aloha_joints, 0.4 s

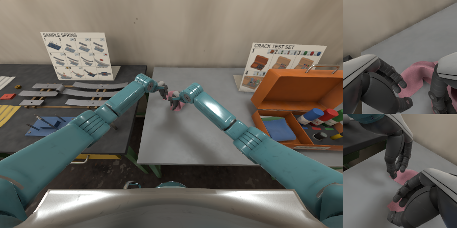R joints 46 9 -48 77 25 -64 46, 561 -8 872, -10 30 -95, 99 9 -7, 20, tips 15 29 124, 21 64 125, 4 65 125. L joints 56 8 -50 57 35 -51 39, 640 37 880, -3 -33 -94, -100 6 1, 20, tips 15 -29 124, 21 -64 126, 4 -65 125. Torso joints 352. Base. Head 0 54. Camera 126 0 1398, 58 0 -81, 0 -100 0
[0.984, 0.144, -0.877, 0.993, 0.617, -0.884, 0.687, 0.21, 0.015, -0.029, 0.124, 0.021, -0.064, 0.126, 0.004, -0.065, 0.125, 0.799, 0.164, -0.834, 1.352, 0.445, -1.125, 0.806, 0.21, 0.015, 0.029, 0.124, 0.021, 0.064, 0.125, 0.004, 0.065, 0.125, 0.352, 0.000, 0.000, 0.000, 0.001, 0.948]

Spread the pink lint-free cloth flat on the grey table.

[1.006, 0.068, -0.874, 0.794, 0.639, -0.766, 0.615, 0.21, 0.015, -0.029, 0.124, 0.021, -0.064, 0.125, 0.004, -0.065, 0.125, 0.789, 0.146, -0.838, 1.287, 0.433, -1.067, 0.797, 0.21, 0.014, 0.029, 0.124, 0.021, 0.064, 0.126, 0.004, 0.065, 0.125, 0.352, 0.000, 0.000, 0.000, 0.002, 0.948]
